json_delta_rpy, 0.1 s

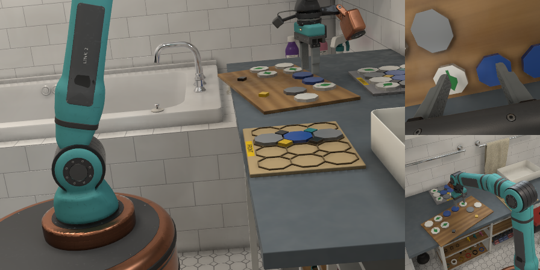R 721 -89 64, 0 0 -100, 8 100 0, 65. Camera 16 -1504 415, 24 92 -32, 95 -29 -9

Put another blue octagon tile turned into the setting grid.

{"arm": {"position": {"x": 4.0, "y": 6.7, "z": -1.9}, "rotation": {"roll": -0.5, "pitch": -0.2, "yaw": 0.5}}}
